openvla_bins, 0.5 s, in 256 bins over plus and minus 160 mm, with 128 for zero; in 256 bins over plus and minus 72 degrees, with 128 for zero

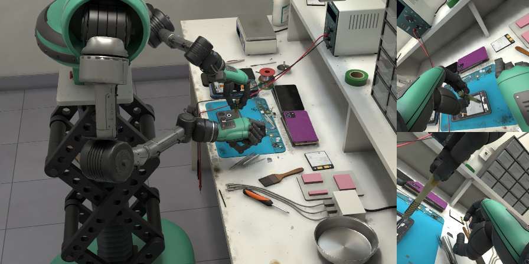R 162 36 1797, 62 59 52, 77 -57 -27, 16, tips 17 25 106, 17 68 107, 6 44 74, -10 41 66, -21 39 60. L 108 -78 1829, 2 79 62, -92 25 -29, 5, tips 14 -38 124, 23 -57 125, 6 -58 124, -10 -43 56, -22 -42 51. Base. Camera 1888, -1 -81 -58

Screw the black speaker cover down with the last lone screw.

128 128 128 128 128 128 42 128 128 128 128 128 128 128 128 128 128 128 128 128 128 128 127 126 127 128 128 128 0 128 128 128 128 128 128 128 128 128 128 128 128 128 128 128 128 128 128
